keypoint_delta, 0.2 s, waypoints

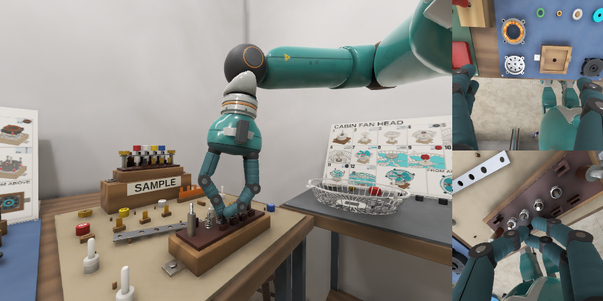R -1 97 268, -14 98 -11, 97 16 17, 0, tips 0 -6 145, 12 13 147, -12 3 143. L -434 -113 -68, 0 100 0, 70 0 72, 126, tips 0 75 145, 12 -74 147, -12 -74 147. Base. Head -46 1. Camera 158, 0 2 100, 100 0 0

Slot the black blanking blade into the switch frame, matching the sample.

R500500499500500501500499501t500506497i500500500m500491495 L501500500 B500500500 E501501
